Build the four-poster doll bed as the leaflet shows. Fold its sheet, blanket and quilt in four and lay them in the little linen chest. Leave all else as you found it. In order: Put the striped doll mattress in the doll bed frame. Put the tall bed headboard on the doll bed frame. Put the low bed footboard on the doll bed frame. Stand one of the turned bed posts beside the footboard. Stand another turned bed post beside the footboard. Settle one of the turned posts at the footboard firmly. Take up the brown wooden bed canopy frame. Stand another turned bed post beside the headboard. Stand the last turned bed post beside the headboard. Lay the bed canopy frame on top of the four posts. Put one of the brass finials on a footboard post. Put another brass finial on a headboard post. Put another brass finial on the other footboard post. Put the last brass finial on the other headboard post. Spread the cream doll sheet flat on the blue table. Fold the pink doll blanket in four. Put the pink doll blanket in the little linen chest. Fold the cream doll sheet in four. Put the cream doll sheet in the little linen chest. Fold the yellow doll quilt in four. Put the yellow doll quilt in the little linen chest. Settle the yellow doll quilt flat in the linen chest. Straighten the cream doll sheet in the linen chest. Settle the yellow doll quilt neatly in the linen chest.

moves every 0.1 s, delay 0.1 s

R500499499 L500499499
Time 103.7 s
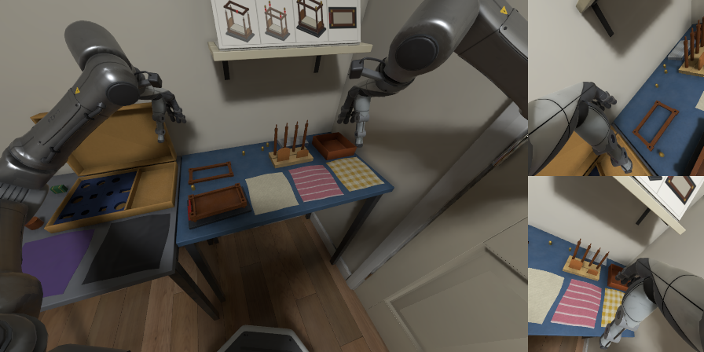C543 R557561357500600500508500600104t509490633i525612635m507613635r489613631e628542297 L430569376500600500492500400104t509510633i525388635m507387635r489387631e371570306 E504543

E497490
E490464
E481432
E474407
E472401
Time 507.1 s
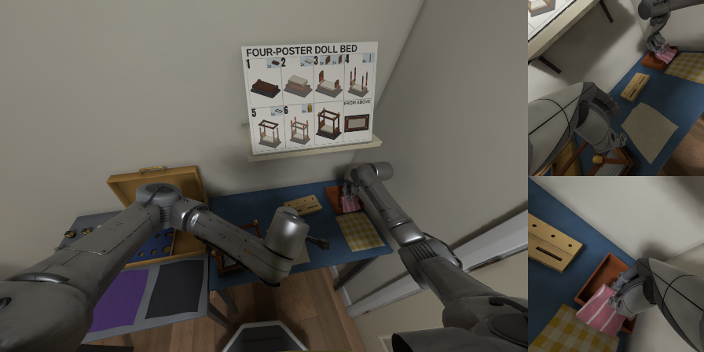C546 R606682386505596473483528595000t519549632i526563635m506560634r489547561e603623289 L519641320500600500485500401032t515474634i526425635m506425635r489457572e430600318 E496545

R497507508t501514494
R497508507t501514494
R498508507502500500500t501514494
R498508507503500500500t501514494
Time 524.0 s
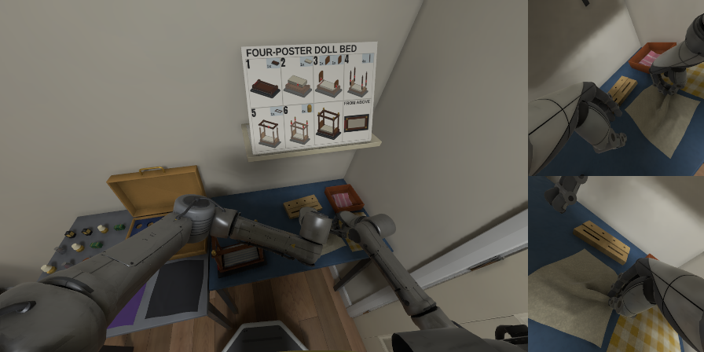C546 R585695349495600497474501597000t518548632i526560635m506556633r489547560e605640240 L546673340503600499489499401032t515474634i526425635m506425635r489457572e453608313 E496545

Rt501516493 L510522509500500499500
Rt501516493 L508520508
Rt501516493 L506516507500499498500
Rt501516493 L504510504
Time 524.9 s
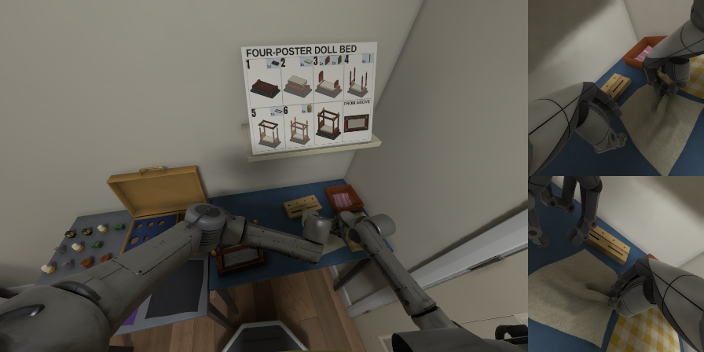C546 R585695349495600497474501597000t518548632i526560635m506556633r489547560e605640240 L550682345505600499490499401032t515474634i526425635m506425635r489457572e458611309 E496545

Rt501516493 Le504485510
Rt501516493 Le506480513
Rt501516493
Rt501516493
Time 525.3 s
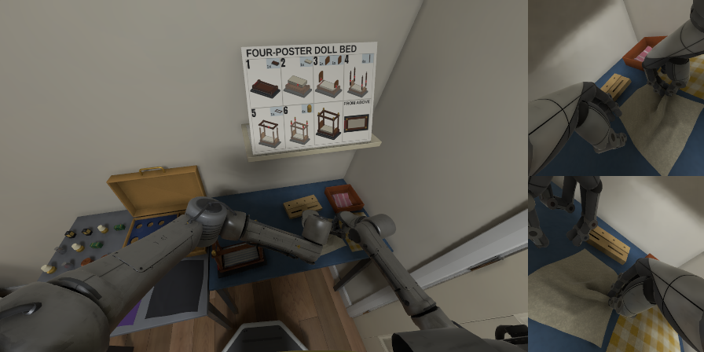C546 R585695349495600497474501597000t518548632i526560635m506556633r489547560e605640240 L551682344505600499490500401032t515474634i526425635m506425635r489457572e460605313 E496545

Rt501516493
Rt501516493
Rt501516493
Rt501516493
Rt501516493 L500502499500501500500e504497501
Rt501516493 L501506498
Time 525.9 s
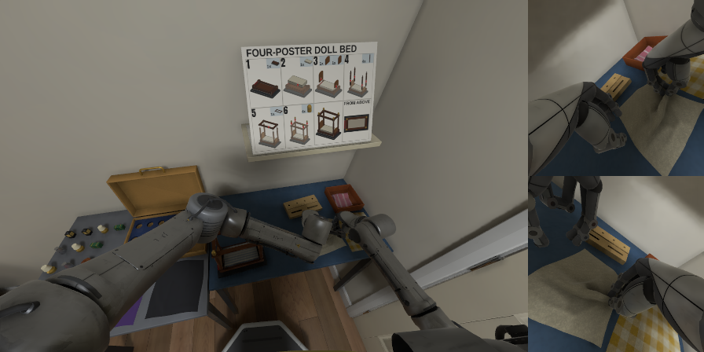C546 R585695349495600497474501597000t518548632i526560635m506556633r489547560e605640240 L551683344505600499489499401032t515474634i526425635m506425635r489457572e460605313 E496545

Rt501516493 L503511498500502500500
Rt501516493 L504514498500502500500
Rt501516493 L504515498500502500500
Rt501516493 L503515498500502500500
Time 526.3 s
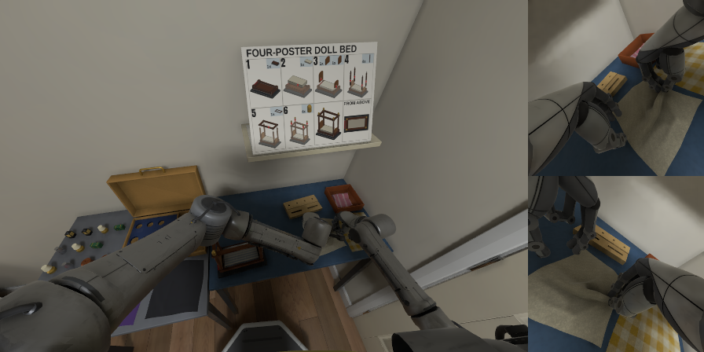C546 R585695349495600497474501597000t518548632i526560635m506556633r489547560e605640240 L552689344505600498487499401032t515474634i526425635m506425635r489457572e462607311 E496545

Rt501516493 L502515498
Rt501516493 L501512499
Rt501516493 L499507499
Rt501516493 L498503499
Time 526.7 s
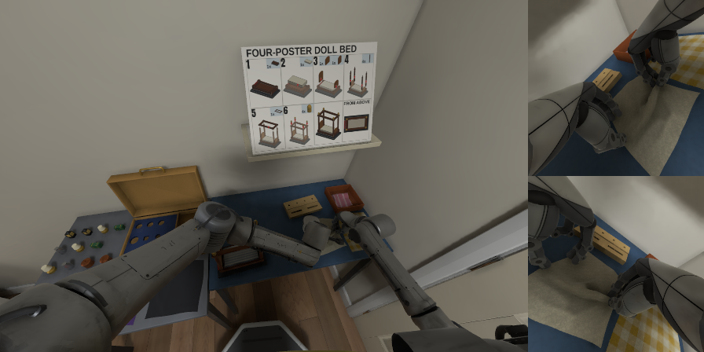C546 R585695349495600497474501597000t518548632i526560635m506556633r489547560e605640240 L553694344505600498486499401032t515474634i526425635m506425635r489457572e464610308 E496545

Rt501516493
Rt501516493
Rt501516493
Rt501516493
Rt501516493
Rt501516493 L500499499
Rt501516493 L500501499
Rt501516493 L499502499
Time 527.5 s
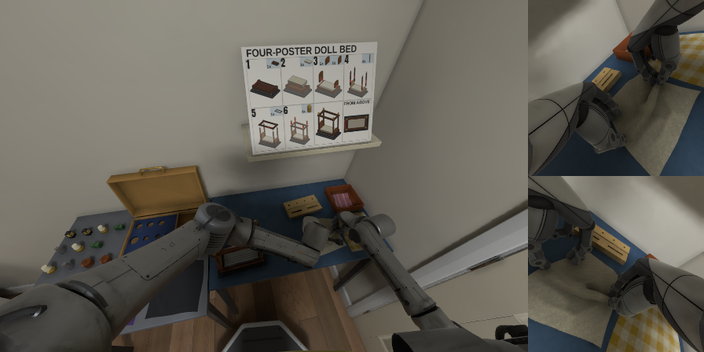C546 R585695349495600497474501597000t518548632i526560635m506556633r489547560e605640240 L553694344505600498486499401032t515474634i526425635m506425635r489457572e464610308 E496545

Rt501516493 L499503499
Rt501516493 L499502499
Rt501516493 L500502499
Rt501516493 L499503498
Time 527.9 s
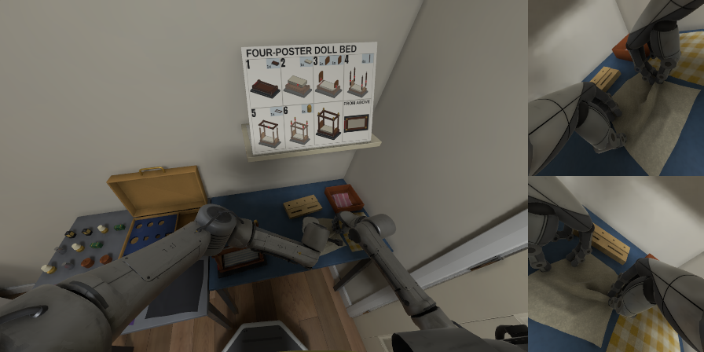C546 R585695349495600497474501597000t518548632i526560635m506556633r489547560e605640240 L553696344505600498486499401032t515474634i526425635m506426635r489457572e465611307 E496545

Rt501516493 L499502497t501492499i500503500m500502500r500500499
Rt501516493 L499502496t501484496i499507498m500506498r500500497
Rt501516493 L499502496t502478494i499511497m500510497
Rt501516493 L499502496t501483495i499509498m500508498r500500497
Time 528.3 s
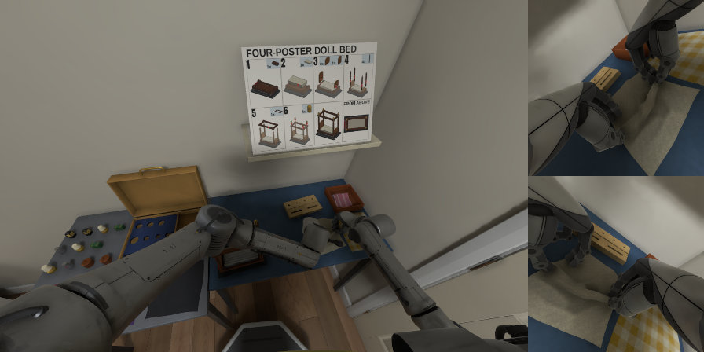C546 R585695350495600497474501597000t518548632i526560635m506556633r489547560e605640240 L553696344505600499486499401016t517462632i525430634m506430633r489457570e465611307 E496545

Rt501516493 L498501496t500490497i500506499m500505499r500500497
Rt501516493 L498501496t499495499i500504500m500504500r500500497
Rt501516493 Lt499496499i500504500m500504500r500500497
Rt501516493 L499502496t499495498i499505499m500504499r500499497
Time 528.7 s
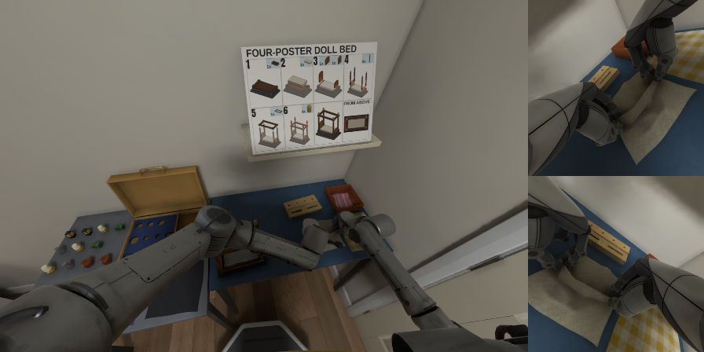C546 R585695350495600497474501597000t518548632i526560635m506556633r489547560e605640240 L553696343505600498486499401000t519451629i525437633m506438632r489457566e464612307 E496545

Rt501516493 Lt499494498i499506498m500504499r500499497
Rt501516493 L499502495t499493498i499507498r500499497
Rt501516493 L499502495t499493498m500503500
Rt501516493 L499502495t499492497i499508498m500504499r500499498
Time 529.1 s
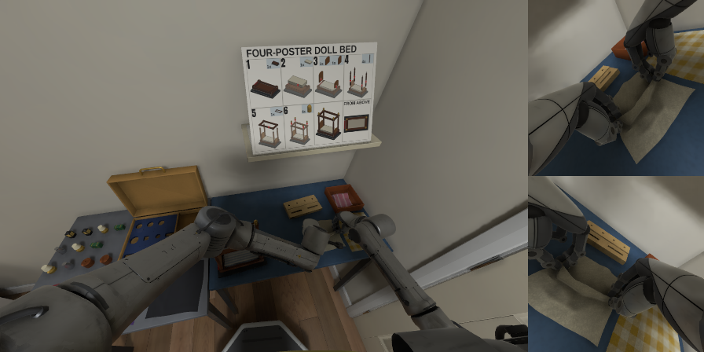C546 R585695350495600497474501597000t518548632i526560635m506556633r489547560e605640240 L553696342505600499486499401000t519451629i525437633m507440632r489455562e464612307 E496545

Rt501516493 L498503495t500492497
Rt501516493 L498503495t500492497i499509498m500505498r500498499
Rt501516493 L498502495t500491497
Rt501516493 Lt500491496
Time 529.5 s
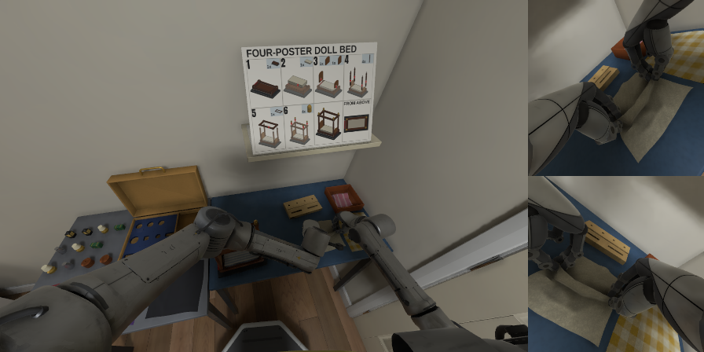C546 R585695350495600497474501597000t518548632i526560635m506556633r489547560e605640240 L553696341505600499486500401000t519451630i525437634m507441633r489454560e464612307 E496545

Rt501516493 L498503496t500490496i498510497m499505498
Rt501516493 L498503496t500490496m499506498
Rt501516493 Lt500489496
Rt501516493 Lt500489496
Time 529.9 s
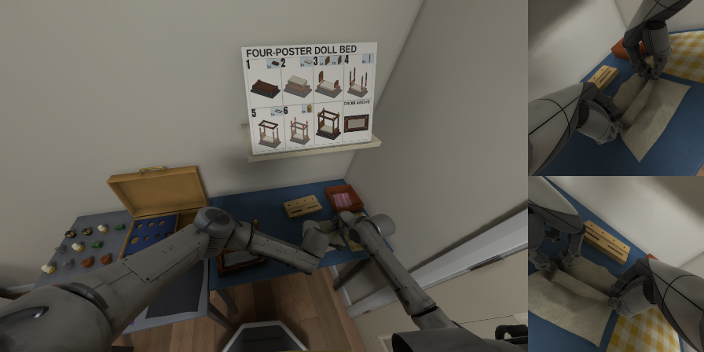C546 R585695350495600497474501597000t518548632i526560635m506556633r489547560e605640240 L553696340505600499486500401000t519451631i525438635m506442633r489453560e463612307 E496545

Rt501516493 Lt500489495
Rt501516493 Lt500489495i499511496m500506497
Rt501516493 Lt500489495
Rt501516493 Lt500488495
Rt501516493 Lt500488495i498510497
R499498499t501516493 L499501497t500488495
R499496499t501516493 L499498498t500488495
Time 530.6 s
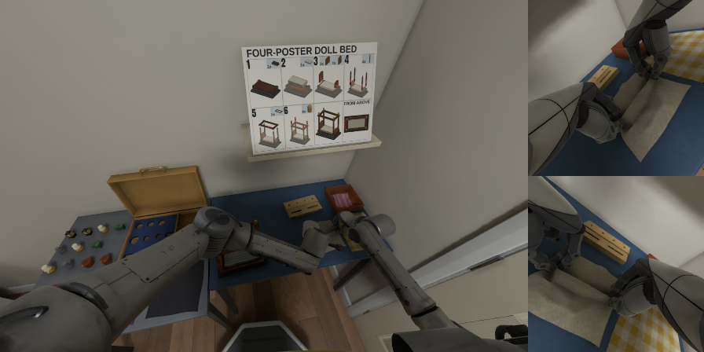C546 R585695350495600497474501597000t518548632i526560635m506556633r489547560e605640240 L553696340505600499486500401000t519451631i526438635m506442633r489453560e463612307 E496545

R499494499t501516493 L499494499t500488495i498511496
R500492500t501516493 L499490501t500487495
R499491500t501516493 L499488501t501487495m500506497
R499490500500499500500t501516493 L498487502500499500500t501487495
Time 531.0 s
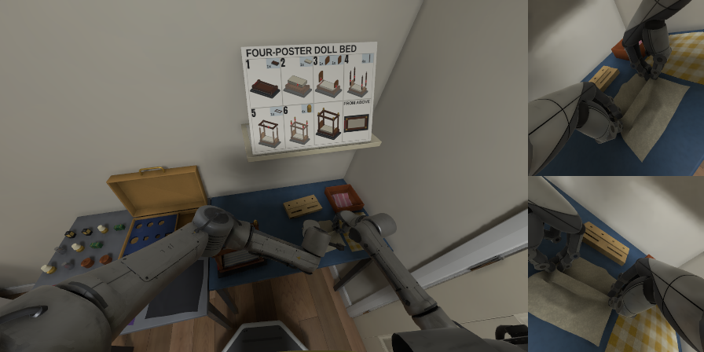C546 R585692350495600497474501597000t518548632i526560635m506556633r489547560e606639240 L552693340505600498486499401000t519451631i526438635m506442633r489453560e462611308 E496545

R499490500500498500500t501516493 L498487503500498500500t501487494m499507497
R499489501501497501500t501516493 L499487504500497500500t501487494
R499489502501496501500t501516493 L499487505500496500500t501487494
R499488504500496501500t501516493 L498488506500495499500t501487494e502493504
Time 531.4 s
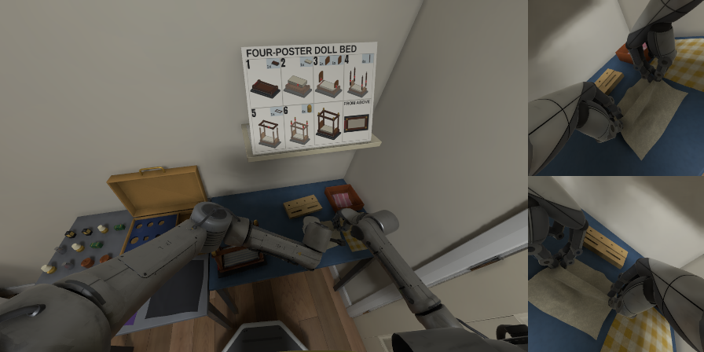C546 R585689350494600498471500596000t518548632i526559635m506556633r489547560e609638241 L552689342505600498489499401000t519451631i526438635m506443633r489453560e462609309 E496545

R499487505500496500500t501516493 L497488507500495499500t501487494
R498487505500496500500t501516493 L497488508500495500500t501487494
R498487505500496500500t501516493 L498488508501496500500t501487494
R499487505500496501500t501516493 L498488508501496500500t501487494
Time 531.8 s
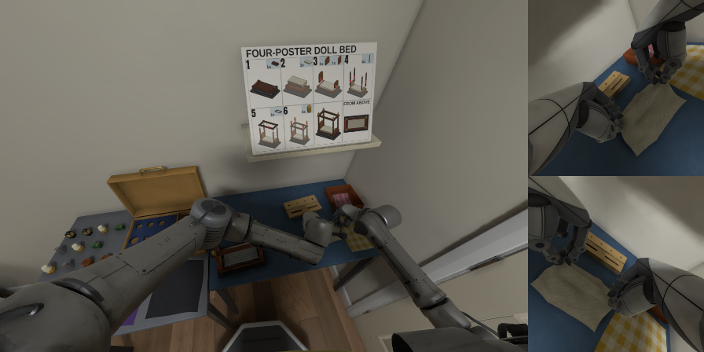C546 R584684352494600497466500594000t518548632i526559635m506556633r489547560e612635245 L552684345506600498496499400000t519451631i526438635m506443633r489453560e462607311 E496545

R499488505t501516493 L498488508t501487494
R499488505501501500500t501516493 L497488508t501487494
R498489506t501516493 L497488508500501499500t501487494
R497489505500503500500t501516493 L497488508t501487494
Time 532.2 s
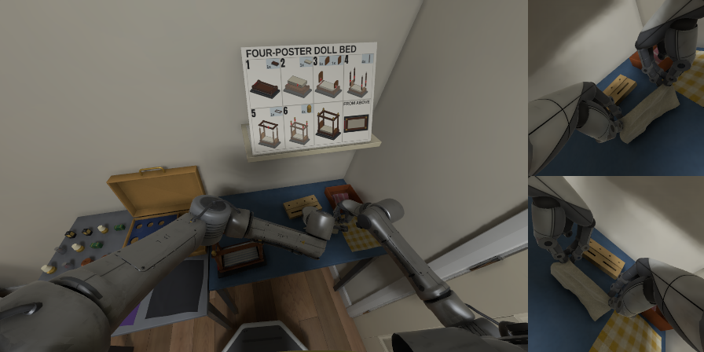C546 R584680355493600498464500593000t518548632i526559635m506556633r489547560e613634247 L551680349506600499499499400000t519451631i526438635m506443633r489453560e461605312 E496545

R498490506500503500500t501516493 L498489508500501500500t501487494
R498491505500503500500t501516493 L498490507500501500500t501487494
R498492505t501516493 L498491507500501500500t501487494
R498492504500502500500t501516493 L498492506t501487494
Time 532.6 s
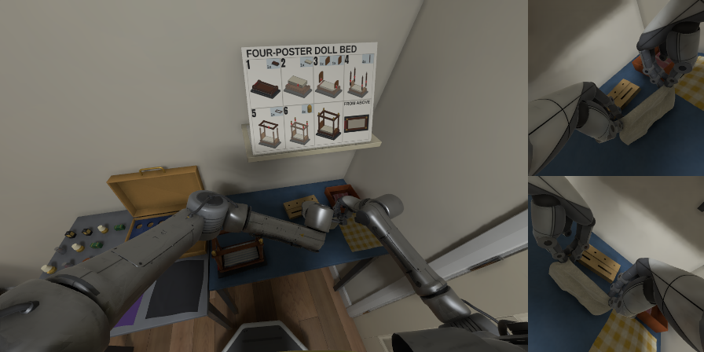C546 R584676357493600498468500595000t518548632i526559635m506556633r489547560e612634250 L551676352507600499497499400000t519451631i526438635m506443633r489453560e460603314 E496545

R498494503t501516493 L498494504500501500500t501487494
Rt501516493 Lt501487494
Rt501516493 Lt501487494
Rt501516493 L499499499t501487494
